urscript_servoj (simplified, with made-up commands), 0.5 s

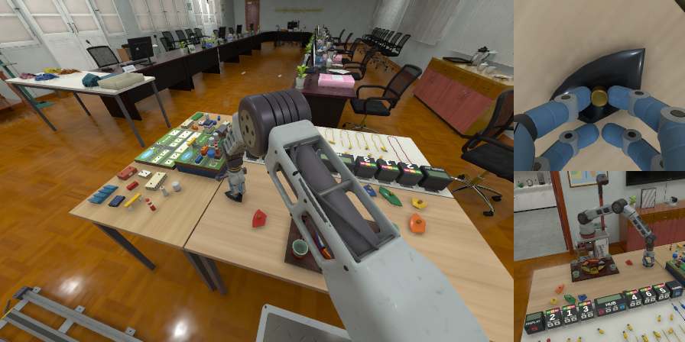R joints -41 64 72 0 44 -1, 756 448 31, 0 -1 -100, 74 67 -1, 11, tips 18 -13 147, 18 14 146, -18 9 144, -18 -8 144. Torso joints 496. Base. Head 15 42. Camera 246 212 674, 71 19 -67, 26 -97 0
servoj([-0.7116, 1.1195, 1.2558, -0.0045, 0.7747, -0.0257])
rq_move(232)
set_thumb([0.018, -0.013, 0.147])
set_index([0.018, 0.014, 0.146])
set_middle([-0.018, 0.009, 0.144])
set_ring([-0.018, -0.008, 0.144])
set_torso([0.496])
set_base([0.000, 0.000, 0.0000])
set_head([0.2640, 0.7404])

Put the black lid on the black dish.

servoj([-0.6881, 1.0418, 1.3634, -0.0037, 0.7455, 0.0629])
rq_move(255)
set_thumb([0.018, -0.005, 0.144])
set_index([0.018, 0.004, 0.142])
set_middle([-0.018, 0.005, 0.143])
set_ring([-0.018, -0.003, 0.143])
set_base([0.000, 0.000, -0.0001])
set_head([0.2650, 0.7391])
